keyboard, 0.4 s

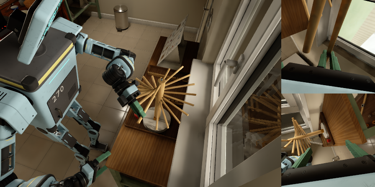R -172 857 267, 63 37 68, -25 93 -27, 110. L 0 623 381, 58 46 -67, 45 -87 -21, 12. Base. Camera 1815, -1 78 62, 100 1 0

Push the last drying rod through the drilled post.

L> d21 w43 x11
